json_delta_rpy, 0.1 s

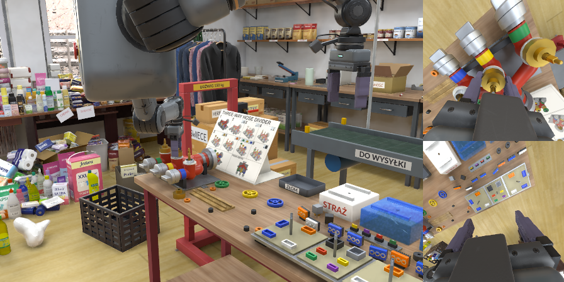R 529 -78 453, 0 0 -100, 0 -100 0, 94. L 288 714 131, 0 0 -100, 48 88 0, 49. Base. Camera -109 -877 606, 32 91 -25, 94 -34 -2

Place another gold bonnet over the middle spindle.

{"left": {"position": {"x": -0.5, "y": 0.6, "z": -0.2}, "rotation": {"roll": -0.1, "pitch": -0.1, "yaw": -12.0}, "grip": 0.41}}
